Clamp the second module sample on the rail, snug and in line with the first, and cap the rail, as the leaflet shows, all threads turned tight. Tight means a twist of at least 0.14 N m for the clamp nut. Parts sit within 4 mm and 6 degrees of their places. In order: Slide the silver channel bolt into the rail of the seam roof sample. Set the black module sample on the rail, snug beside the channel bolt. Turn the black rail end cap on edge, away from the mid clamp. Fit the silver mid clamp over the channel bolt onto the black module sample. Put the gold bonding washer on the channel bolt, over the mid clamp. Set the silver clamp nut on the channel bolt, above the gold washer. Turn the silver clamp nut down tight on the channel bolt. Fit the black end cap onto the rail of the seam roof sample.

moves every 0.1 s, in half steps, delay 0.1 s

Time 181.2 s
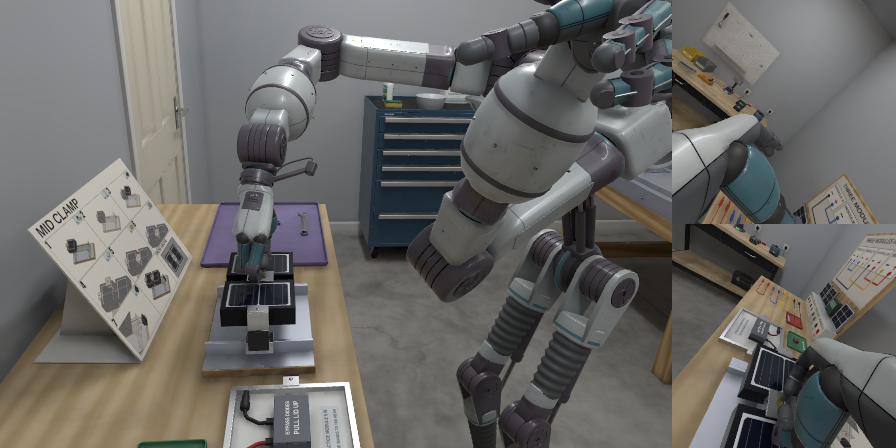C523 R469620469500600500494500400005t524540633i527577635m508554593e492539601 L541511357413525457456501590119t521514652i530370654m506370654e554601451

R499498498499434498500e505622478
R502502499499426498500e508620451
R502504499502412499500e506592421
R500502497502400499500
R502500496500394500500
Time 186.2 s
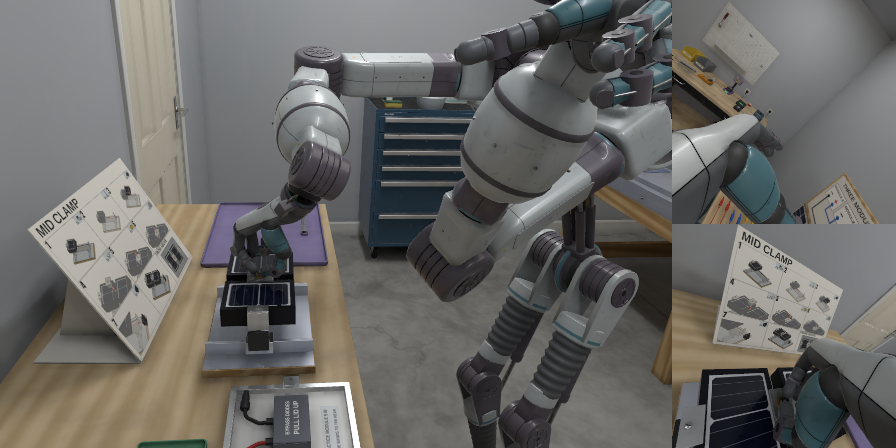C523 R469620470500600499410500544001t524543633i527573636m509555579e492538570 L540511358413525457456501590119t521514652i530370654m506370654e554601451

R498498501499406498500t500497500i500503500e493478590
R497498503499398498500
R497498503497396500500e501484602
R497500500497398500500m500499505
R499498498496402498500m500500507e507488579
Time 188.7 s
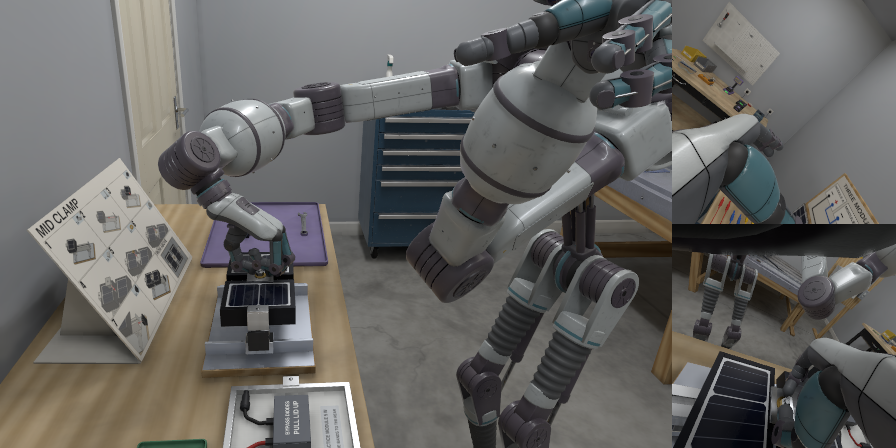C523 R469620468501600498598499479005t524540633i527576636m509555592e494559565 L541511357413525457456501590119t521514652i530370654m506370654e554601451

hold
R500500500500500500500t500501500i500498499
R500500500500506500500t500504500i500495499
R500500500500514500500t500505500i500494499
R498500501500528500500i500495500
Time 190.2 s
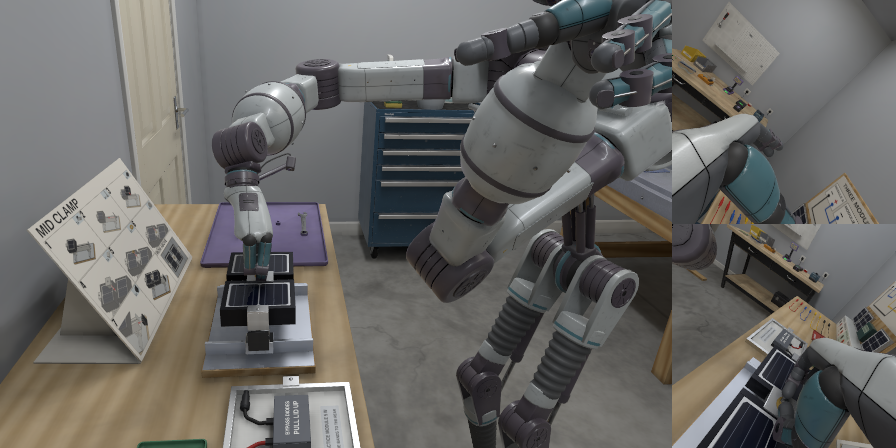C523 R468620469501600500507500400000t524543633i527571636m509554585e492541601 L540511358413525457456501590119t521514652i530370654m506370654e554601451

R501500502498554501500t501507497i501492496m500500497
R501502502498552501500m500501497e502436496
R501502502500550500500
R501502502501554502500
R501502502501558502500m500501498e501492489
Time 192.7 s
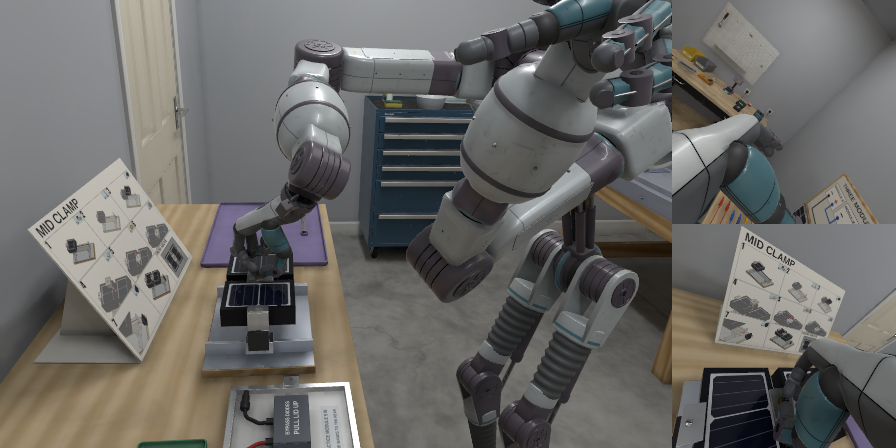C523 R469620469500600500409501542001t524543633i527572636m509556578e492534570 L540511357413525457456501590119t521514652i530370654m506370654e554601451

R497502503498404501500t500496500i499503500
R497500503497396500500t500498500e496482603
R497498503497396500500
R497498500497400500500i500502500m500499504e505488588
R499500498497404500500m500498509
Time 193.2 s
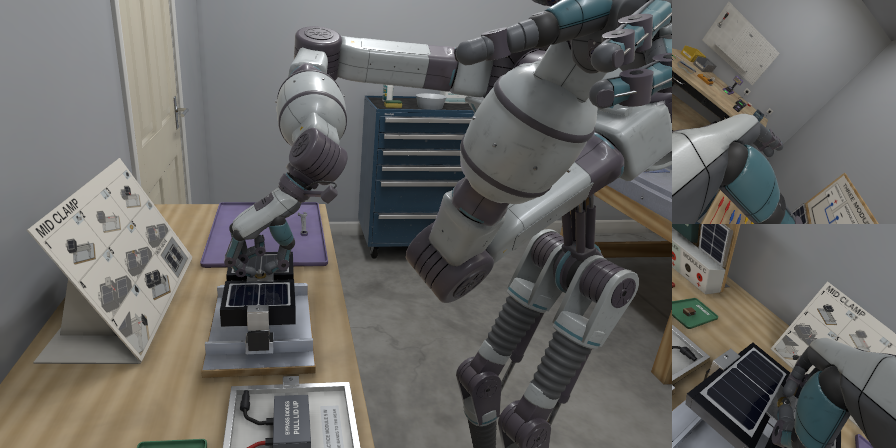C523 R469620470500600501409500458005t524540633i526575636m509556578e491530592 L540511358413525458456501590119t521514652i530370654m506370654e554601451

R496496498496418498500i500501499m500498509e508472546
R497500500497432497500m500499509
R497498500499442498500m500500506e505474515
R498502501499444498500
R497500500499446498500m500501502
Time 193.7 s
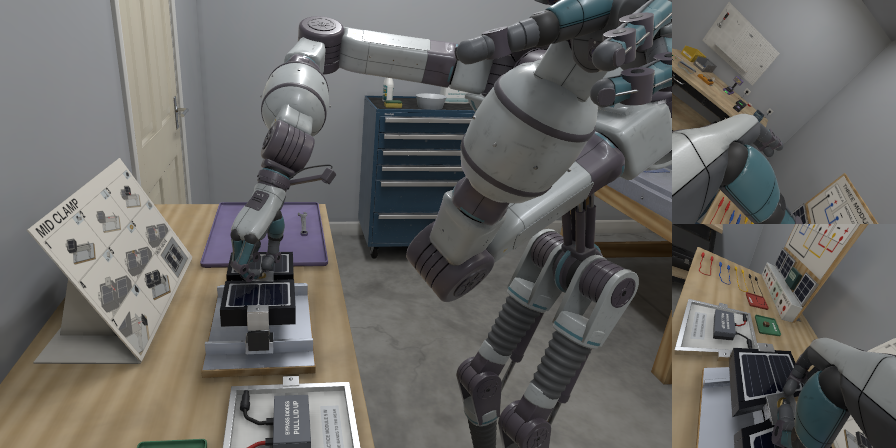C523 R469620469500600501454500411005t524540633i526577635m509554591e492524598 L541511358413525457456501590119t521514652i530370654m506370654e554601451

R496498498499450498500
R497498497497450497500e496558514
R499500498497450497500e496592517
R498502501499444498500e498616510
R498500501500438500500e502624493
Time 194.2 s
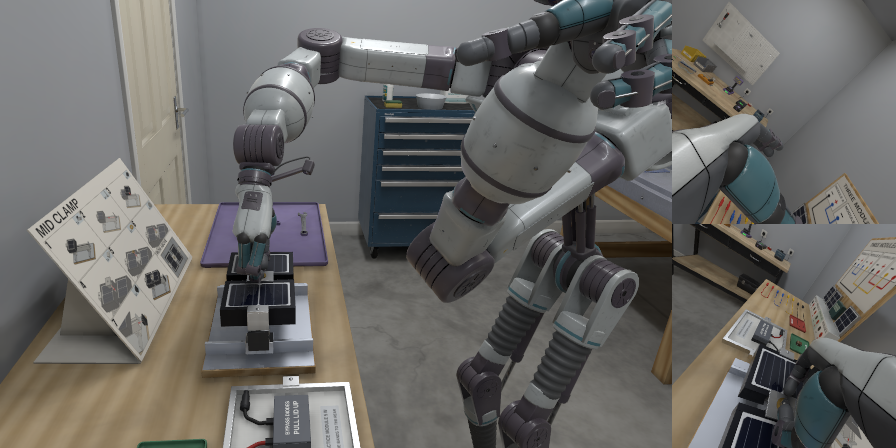C523 R468620469500600499498499400005t524540633i526577635m509555592e492541601 L541511358413525457456501590119t521514652i530370654m506370654e554601451

R502502499500432500500e505622469
R500502497500420500500e509612440
R500502497500406500500
R503504497502398499500
R503500495503396500500
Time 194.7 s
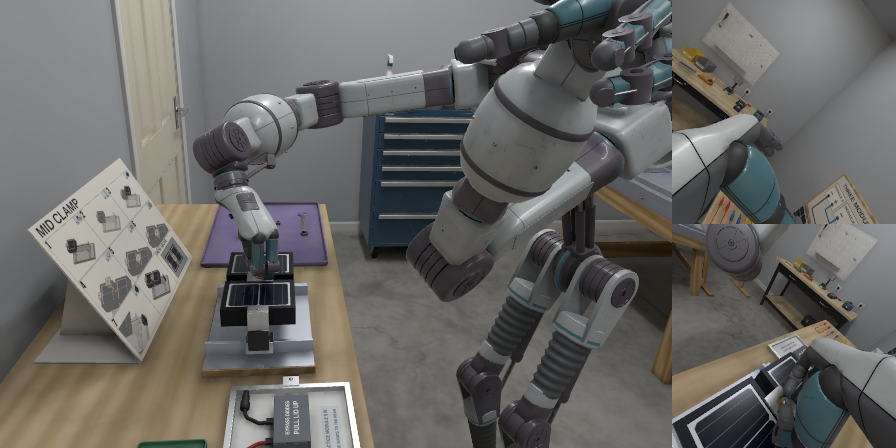C523 R468620469500600498565499424005t524540633i526577635m509555592e493563585 L540511358413525457456501590119t521514652i530370654m506370654e554601451

R505500496503406500500
R503498497503424500500e505470401
R502498499504452502500
R500496500504478502500
hold
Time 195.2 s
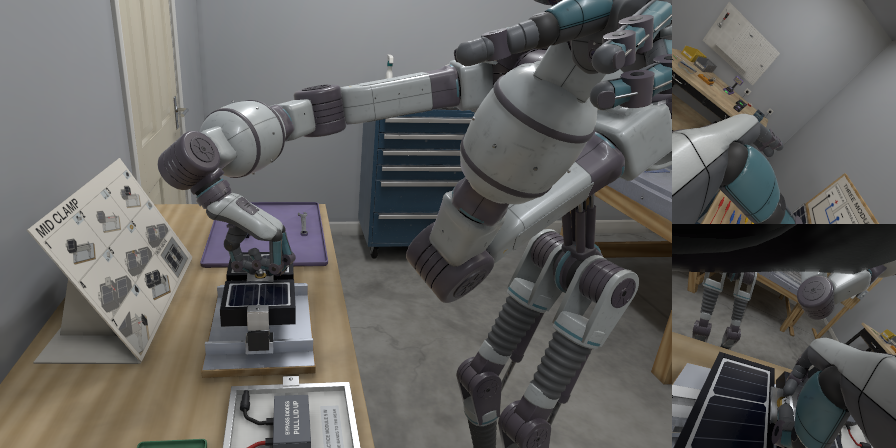C523 R469620468501600498598499479005t524540633i526577635m509555592e494560565 L541511357413525457456501590119t521514652i530370654m506370654e554601451

hold
R497498500
hold
R500500500501502502500t500502500i500498500
R500500500501510502500t500505500i500495500
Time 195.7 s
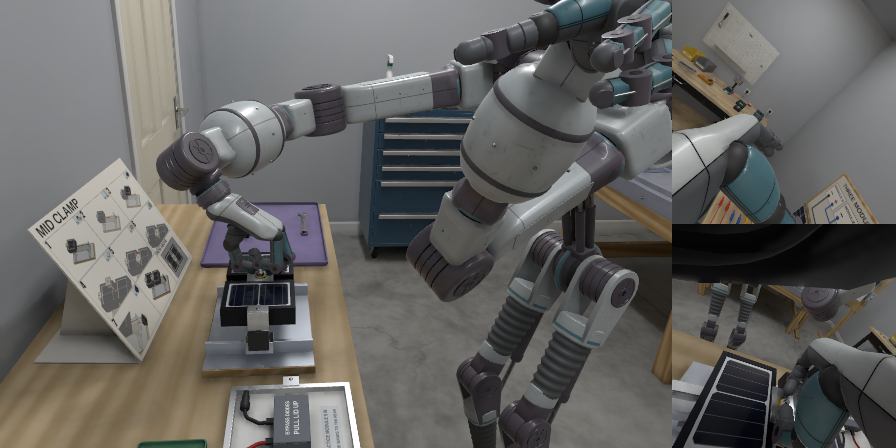C523 R469620468501600499598499480005t524540633i526577635m509555592e494560565 L540511358413525457456501590119t521514652i530370654m506370654e554601451

R500500500500520500500
R498500501500536500500t500504500i500495500e492504543
R497500503500554500500t500498500i500499500
R498502501500578500500t501501499i500498499m500500499e493506596
R497502503498596501500t501502498m500500497
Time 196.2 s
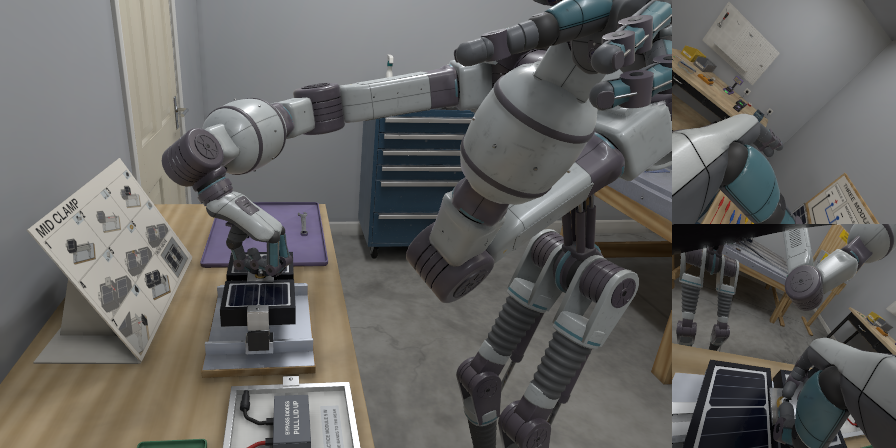C523 R469620468500600501587500450000t524543633i527572635m509555592e493561578 L540511357413525457456501590119t521514652i530370654m506370654e554601451

R498500504498602501500t501504499i501497499m500499496e499492619
R500498503497598500500m500500496e499454603
R501498502497584500500m500500496e497424579
R500500500496572501500t501504499i501495498m500500496e496408554
R501504502497564500500t501505497i501494497m500500496e499414535
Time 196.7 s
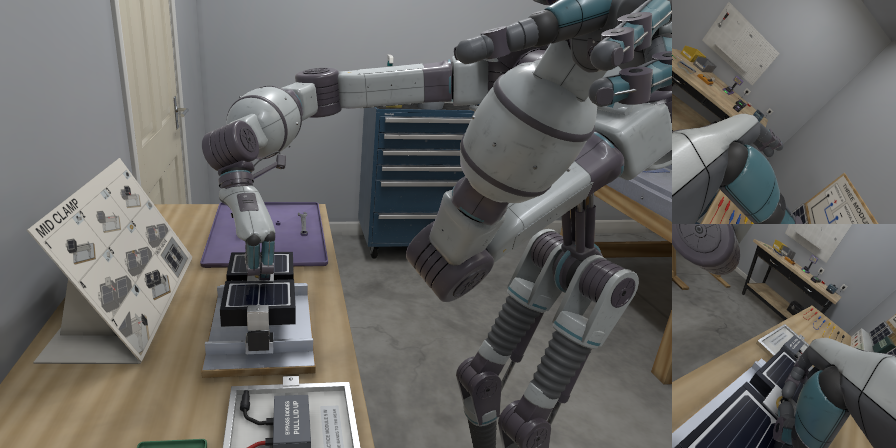C523 R468620469500600501522501402000t524544633i527572636m509555587e492547599 L541510358413525457456501590119t521514652i530370654m506370654e554601451

R500500503497560500500t501506497m500500496
R501500502498556501500t501507497i501493497m500500497
R503500500498554501500m500501497e502440499
R503502500498552501500
R503502500500554500500m500501497e502466490
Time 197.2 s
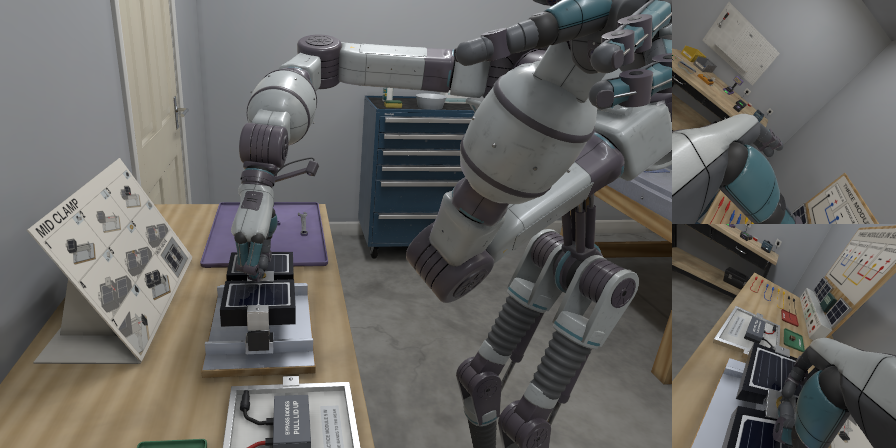C523 R468620469501600499470500405000t524544633i528572636m509555581e492532602 L540511358413525457456501590119t521514652i530370654m506370654e554601451

R503502500501558502500
R503502500501562502500
R503502500501568502500
R503502500501580502500e493510456
R504502499501592502500
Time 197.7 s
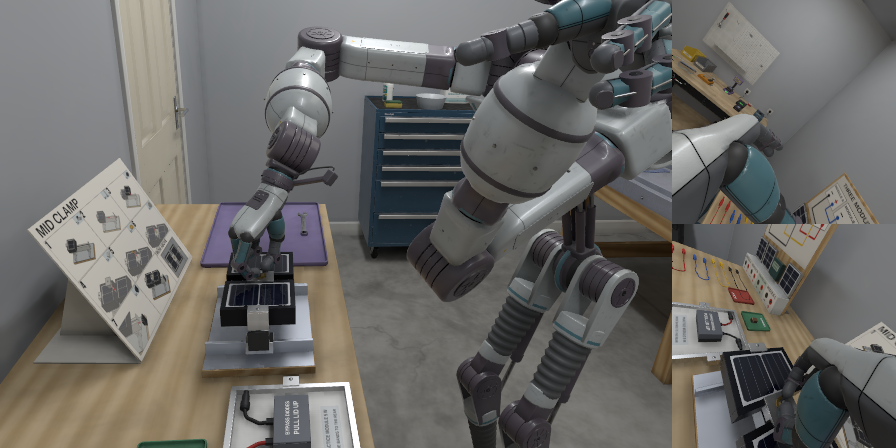C523 R468620470501600499424500435000t524544633i527572636m509556579e492532596 L540511358413525457456501590119t521514652i530370654m506370654e554601451

R503502497501600502500e495508415
R503502497503604500500
R505502496504608502500e502514388
R506502498506606500500
R505500496506592500500e509522403
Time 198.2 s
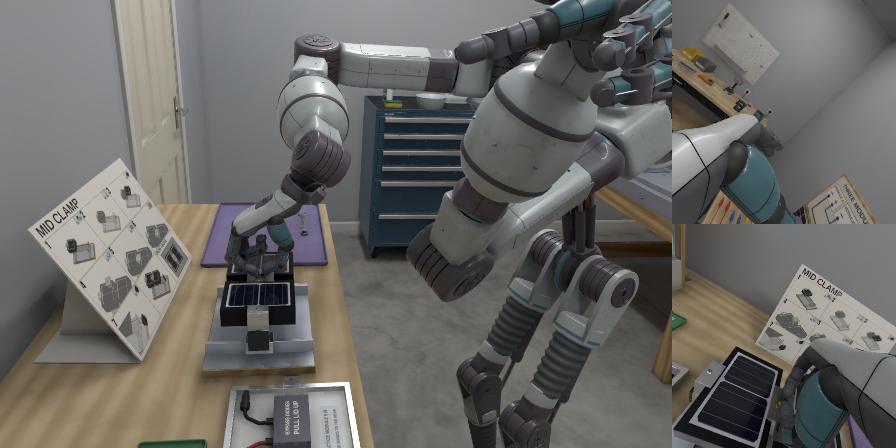C523 R469620470501600497402501521000t524544633i527572636m509556579e491536574 L541511358413525457456501590119t521514652i530370654m506370654e554601451

R505500496506574500500
R503500497504544502500
hold
hold
R500502497502494499500t502506498i501494497
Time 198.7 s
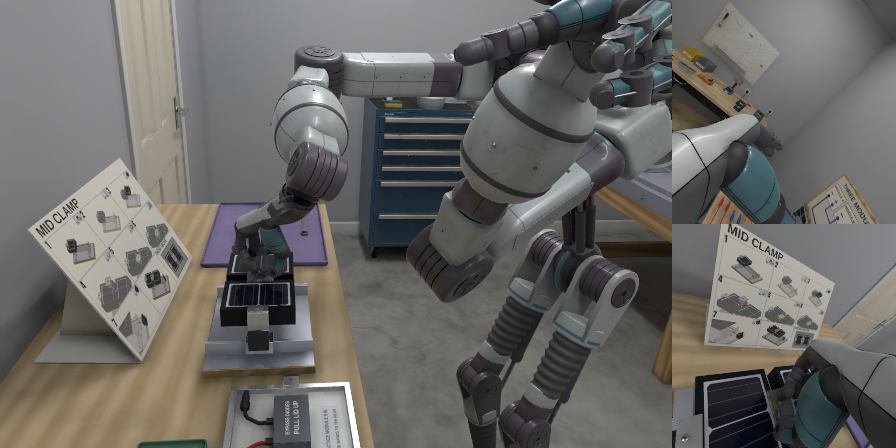C523 R469620470500600499420501560000t524544633i527572636m509556579e493539564 L540511358413525457456501590119t521514652i530370654m506370654e554601451

R500504497500488500500t500502499i500498499
R500504497500476500500t500499500i500501500
R499504498500462500500e495484528
R497502500500438500500t500498500i500501500
R498500501500418500500t500498500i500501500e493474577
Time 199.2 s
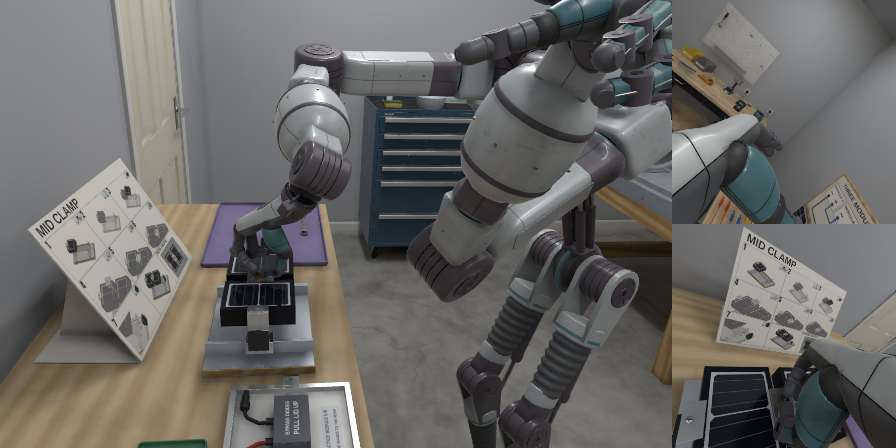C523 R469620470500600500409500542000t524544633i527573636m509556579e492537571 L540511358413525457456501590119t521514652i530370654m506370654e554601451

R500500503500406500500t500496500i500503500
R500498503497404500500t500495500i500505500e498482596
R497500503497402500500t500497500
R496500501497404500500m500499506e505490588
R497502500496410498500i499500499m500500507
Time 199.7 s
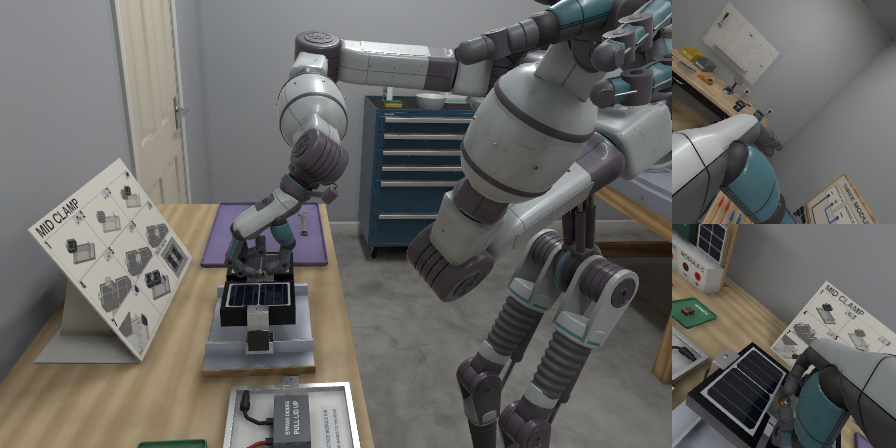C523 R469620470500600501408500460008t524539633i527578636m509556579e491532592 L541511358413525457456501590119t521514652i530370654m506370654e554601451

R497498497497416497500m500500507e506472550
R497500500497424497500m500500507e505466527
R496496498496436498500m500499506
R497500500496446498500m500499505
R499498498499448498500
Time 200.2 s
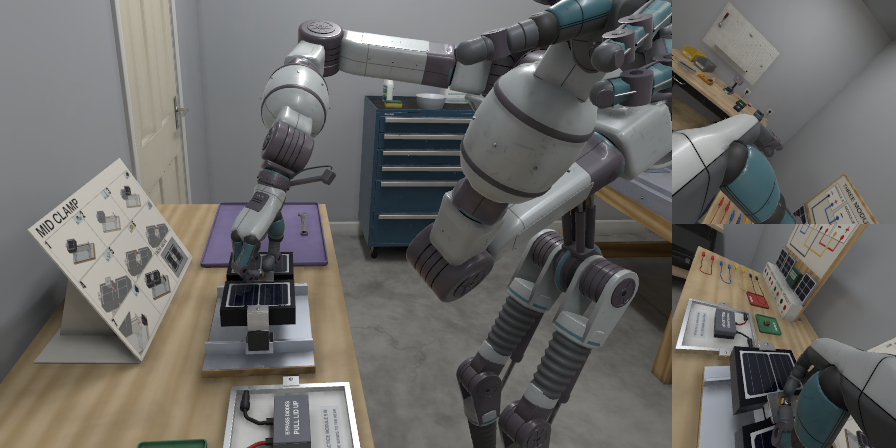C523 R469620469500600500454500411007t524539633i526578635m509554591e492527600 L541511358413525457456501590119t521514652i530370654m506370654e554601451

R497498500499448498500m500500502
R496500498499450498500
R497502500499464498500
R499500498499482498500
hold
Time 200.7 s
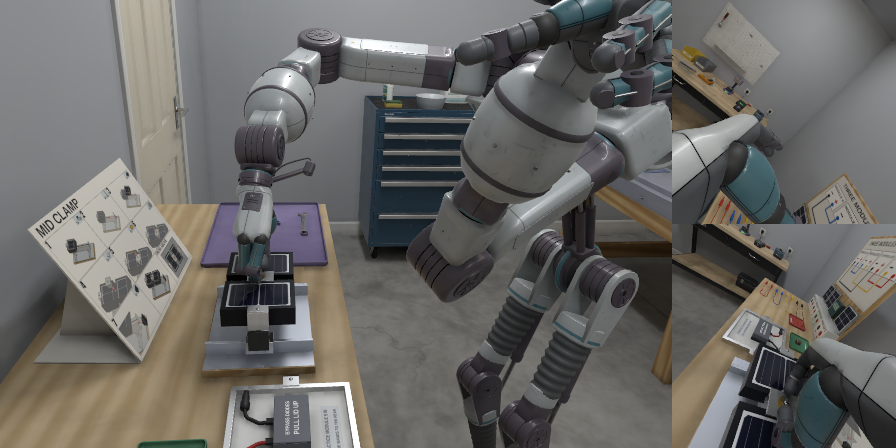C523 R468620469500600499492499400007t524539633i526578635m509554593e492534601 L540511358413525457456501590119t521514652i530370654m506370654e554601451

hold
hold
Rt500504500i500496500
Rt500505500i500495500
hold
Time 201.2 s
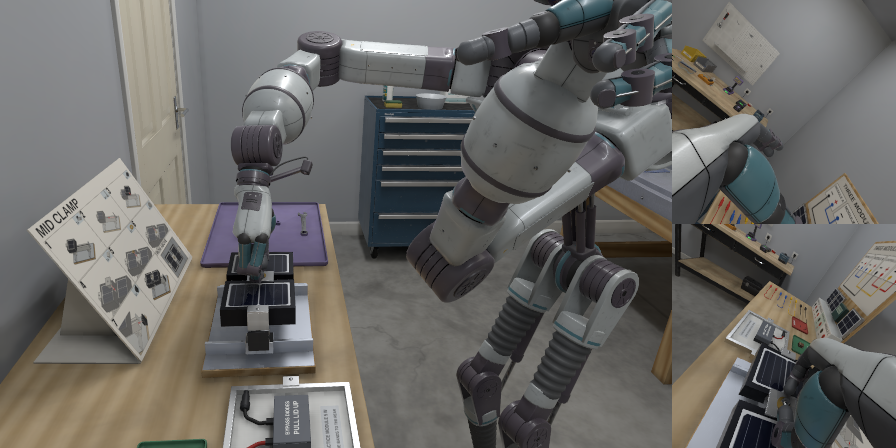C523 R468620469500600499492499400004t524540633i526576635m509554593e492534600 L541511358413525457456501590119t521514652i530370654m506370654e554601451

Rt500503500i500495500
Rt500498500i500495500
hold
Rt501504498i501496497m500500499
Rt502513494i502489493m500500496
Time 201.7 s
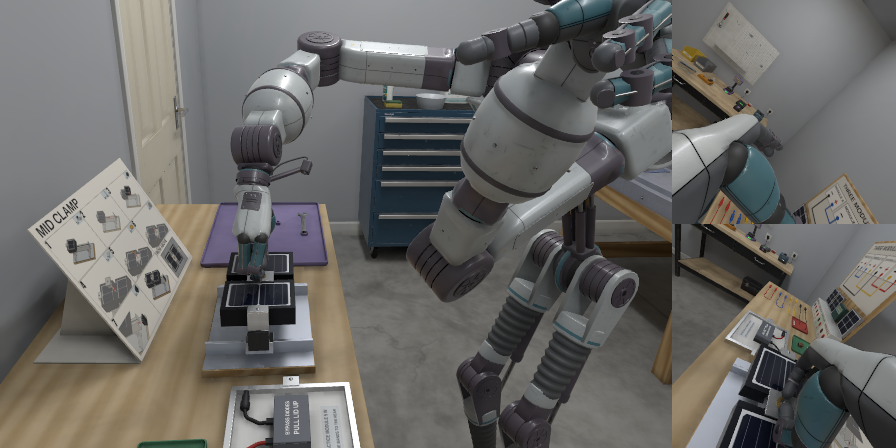C523 R468620469500600499492499400001t524541633i527570636m509554593e492534600 L541511358413525457456501590119t521514652i530370654m506370654e554601451

Rt503520489i504483488
Rt503521489i504481487m500500496
R500502500500506500500t503521489i505480487m500500496
R502504499500512500500m500500496
R503504500500522500500t502521489m500500496
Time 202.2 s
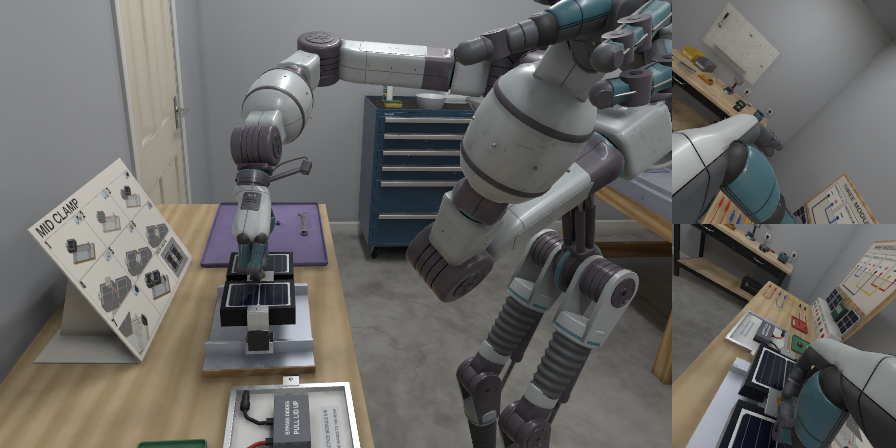C523 R468620469500600499490499401000t525543633i527571636m509554587e492533600 L540511358413525457456501590119t521514652i530370654m506370654e554601451

R501504502500532500500m500500496
R501504502500542500500e502478499
R503504500503550500500m500500496
R503504500503556500500
R503504500500560500500
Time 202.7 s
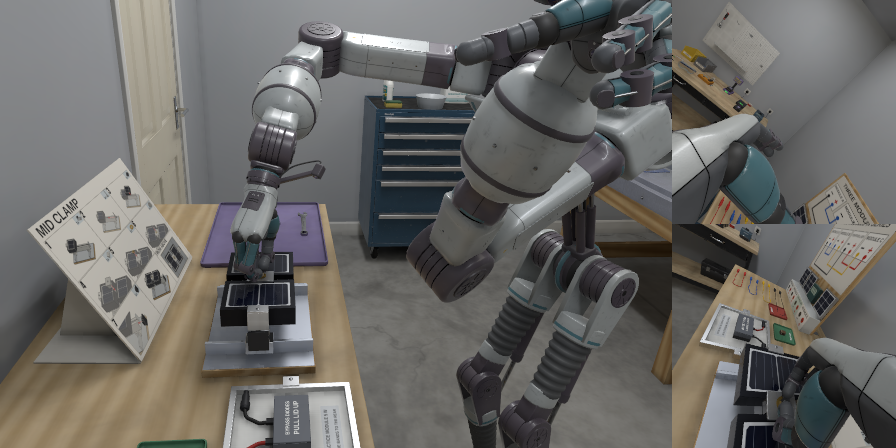C523 R468620469501600500457500410000t524544633i527571636m509554581e492527599 L540511358413525457456501590119t521514652i530370654m506370654e554601451

R503504500498564501500m500501498
R503504500500566503500
R504504499501568502500e495512460
R504504499501568502500
R504504499501568502500e496506443
